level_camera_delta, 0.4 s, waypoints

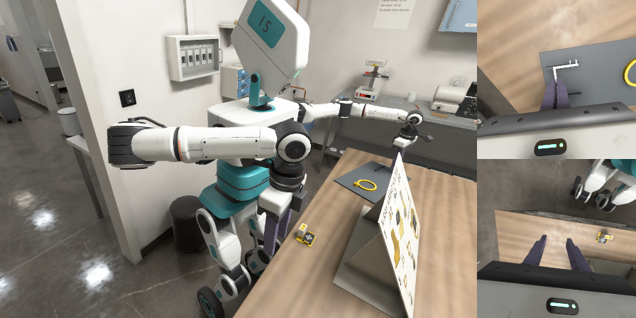R 100 442 385, -1 100 0, 57 0 82, 52. L 789 603 989, 1 100 0, -82 1 -57, 4. Base. Camera 640, 1 50 86, 100 -3 0

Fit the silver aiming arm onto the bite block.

R500500500500499499500 L476469483496488505497
